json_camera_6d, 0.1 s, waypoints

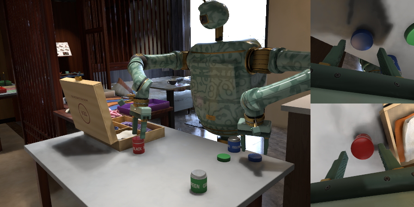R -71 129 1110, -8 99 13, -51 -15 85, 64. L 380 175 992, 16 90 40, -87 -6 49, 68. Base. Camera 437, -5 -98 -21
{"right": {"position": [-0.071, 0.129, 1.110], "rotation": [-0.859, -0.004, -0.511, -0.505, -0.150, 0.850], "gripper": 0.064}, "left": {"position": [0.380, 0.175, 0.992], "rotation": [-0.466, 0.429, -0.774, -0.870, -0.063, 0.489], "gripper": 0.068}, "base": [0.000, 0.000, 0.000]}

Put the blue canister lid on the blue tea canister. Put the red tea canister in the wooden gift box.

{"right": {"position": [-0.074, 0.155, 1.115], "rotation": [-0.859, -0.002, -0.512, -0.506, -0.153, 0.849], "gripper": 0.064}, "left": {"position": [0.383, 0.197, 0.998], "rotation": [-0.472, 0.435, -0.767, -0.866, -0.065, 0.496], "gripper": 0.062}, "base": [0.000, 0.000, 0.000]}
